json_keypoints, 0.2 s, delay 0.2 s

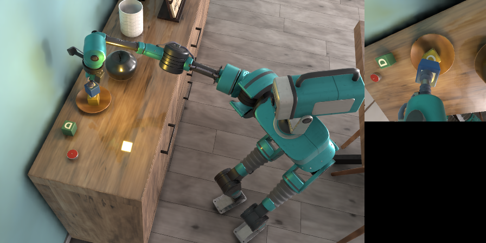R 551 -538 934, 19 -13 -97, -79 -61 -8, 0. Camera 763 263 1898, -36 -43 -83, -84 54 8
{"arm": {"points": [527.8, -522.4, 1051.2, 558.7, -531.5, 935.2, 543.0, -543.8, 933.7]}}

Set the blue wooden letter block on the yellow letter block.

{"arm": {"points": [530.6, -530.3, 1023.3, 559.5, -542.7, 907.1, 543.0, -553.8, 905.9]}}
